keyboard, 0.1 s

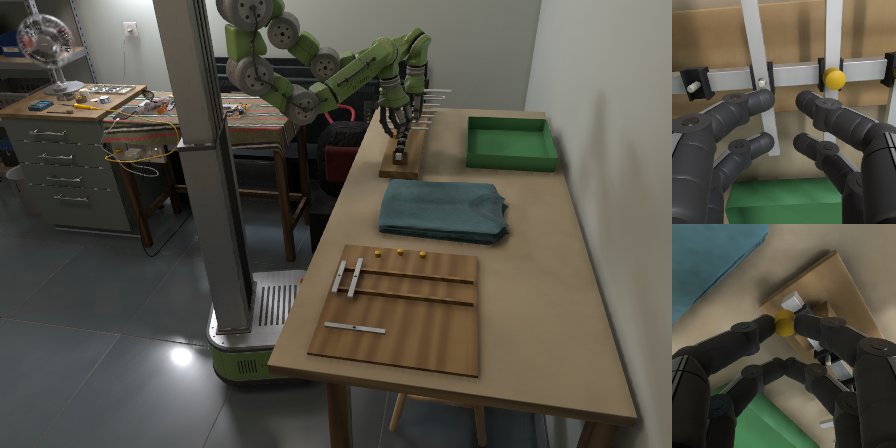R 172 664 1552, 18 98 -4, -66 15 73, 10, tips 18 -12 146, 18 14 146, -18 5 145, -18 -6 145. L 241 691 1752, -2 100 0, 31 0 95, 14, tips 18 16 147, 18 -15 147, -18 -15 146, -18 16 147. Base. Camera 827, -2 54 84, 100 4 0

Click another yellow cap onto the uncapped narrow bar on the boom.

R> d3 f1 w11 i1 e3 x10 L> a14 r4 w21 e6 z3 index 0 -1 -1
